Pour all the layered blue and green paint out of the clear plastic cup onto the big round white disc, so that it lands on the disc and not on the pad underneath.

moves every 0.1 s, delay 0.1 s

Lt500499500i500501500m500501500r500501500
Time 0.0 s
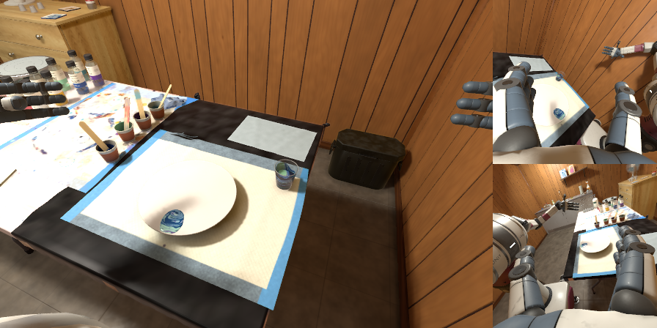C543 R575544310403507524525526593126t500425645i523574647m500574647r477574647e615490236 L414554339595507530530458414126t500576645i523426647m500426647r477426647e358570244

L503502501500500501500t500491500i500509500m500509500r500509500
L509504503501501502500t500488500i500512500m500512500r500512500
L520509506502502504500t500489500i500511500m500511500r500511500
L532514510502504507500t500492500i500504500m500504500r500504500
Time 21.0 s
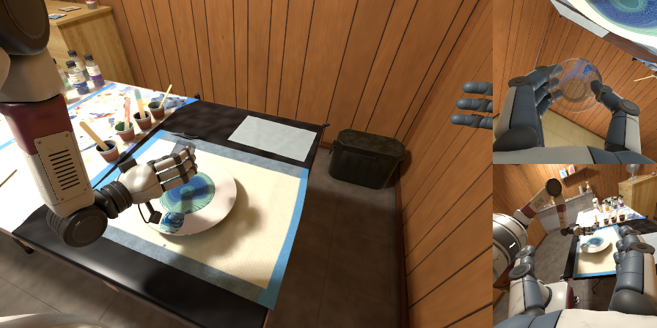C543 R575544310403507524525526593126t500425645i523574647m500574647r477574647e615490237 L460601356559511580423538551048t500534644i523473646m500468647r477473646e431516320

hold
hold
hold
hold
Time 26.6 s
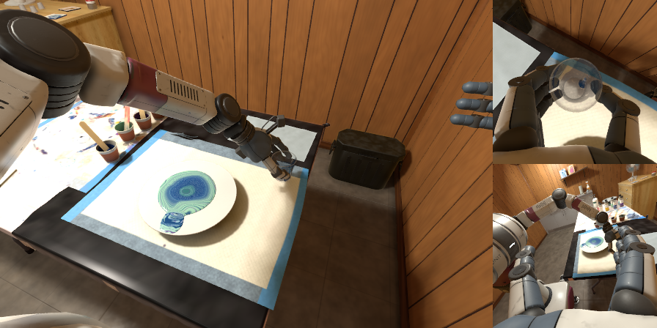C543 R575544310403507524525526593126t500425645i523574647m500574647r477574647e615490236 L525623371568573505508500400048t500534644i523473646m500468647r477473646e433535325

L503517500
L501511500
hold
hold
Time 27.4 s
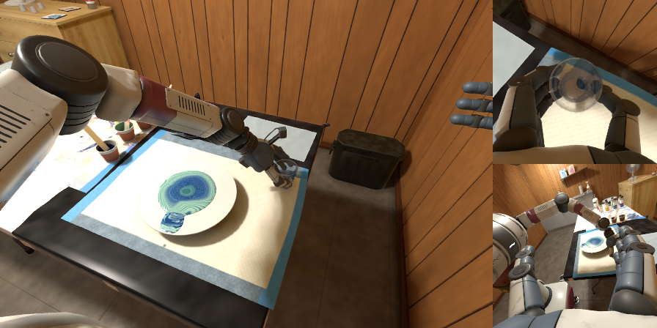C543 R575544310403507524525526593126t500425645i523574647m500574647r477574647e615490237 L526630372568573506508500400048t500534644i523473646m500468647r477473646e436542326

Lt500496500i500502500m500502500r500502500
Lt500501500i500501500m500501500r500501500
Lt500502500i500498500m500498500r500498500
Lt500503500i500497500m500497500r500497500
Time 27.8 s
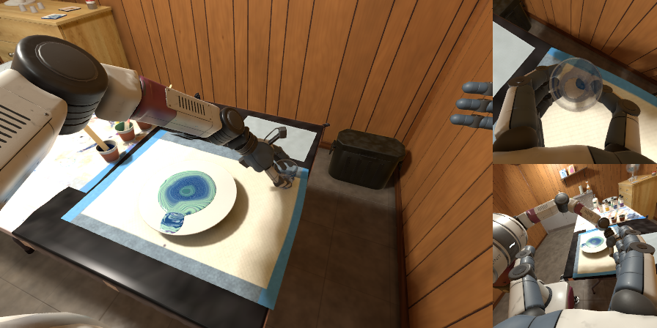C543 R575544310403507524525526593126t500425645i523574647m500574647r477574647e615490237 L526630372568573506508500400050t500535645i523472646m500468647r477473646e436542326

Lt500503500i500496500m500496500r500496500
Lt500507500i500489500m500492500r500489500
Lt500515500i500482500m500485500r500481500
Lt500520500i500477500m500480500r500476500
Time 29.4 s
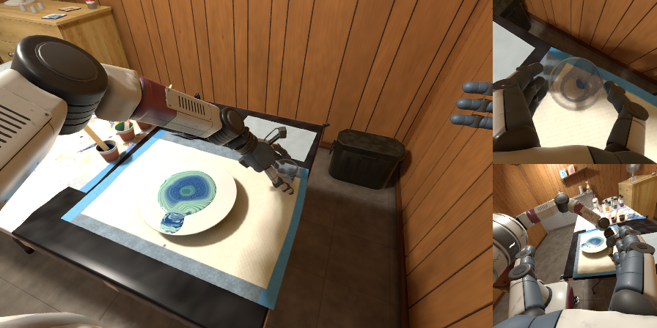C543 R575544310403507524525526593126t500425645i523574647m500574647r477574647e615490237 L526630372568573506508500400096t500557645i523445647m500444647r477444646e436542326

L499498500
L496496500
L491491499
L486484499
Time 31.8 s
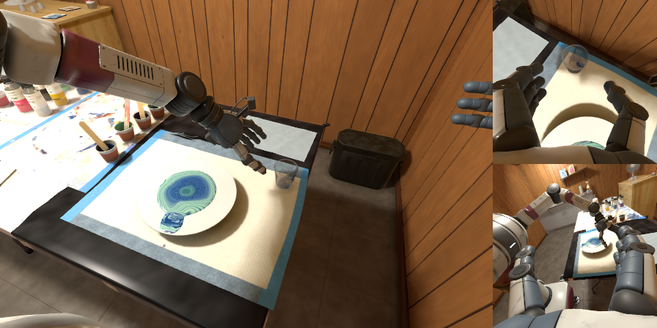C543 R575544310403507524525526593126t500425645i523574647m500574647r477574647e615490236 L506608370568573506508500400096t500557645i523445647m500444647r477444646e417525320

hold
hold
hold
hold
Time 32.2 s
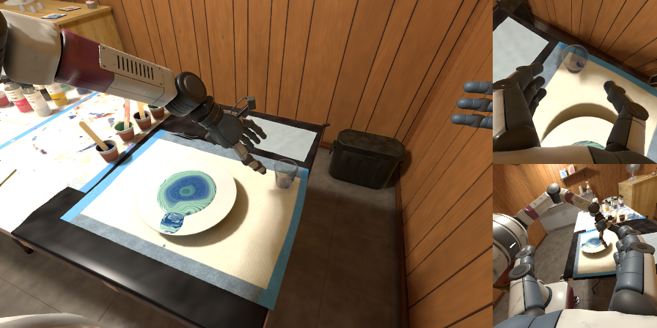C543 R575544310403507524525526593126t500425645i523574647m500574647r477574647e615490236 L506608370568573506508500400096t500557645i523445647m500444647r477444646e417525320

hold
hold
hold
hold
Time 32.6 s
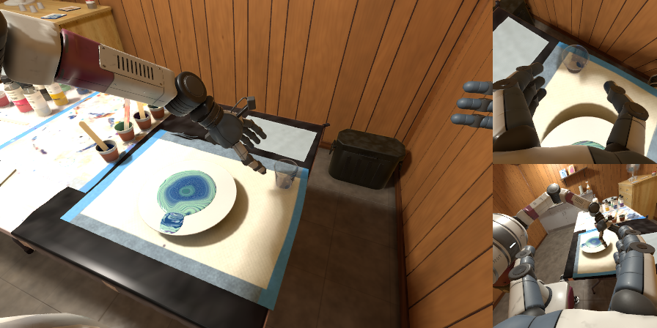C543 R575544310403507524525526593126t500425645i523574647m500574647r477574647e615490236 L506608370568573506508500400096t500557645i523445647m500444647r477444646e417525320

hold
hold
hold
hold
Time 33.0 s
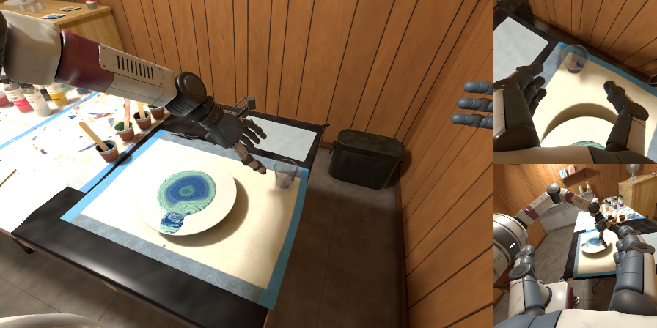C543 R575544310403507524525526593126t500425645i523574647m500574647r477574647e615490236 L506608370568573506508500400096t500557645i523445647m500444647r477444646e417525320

done
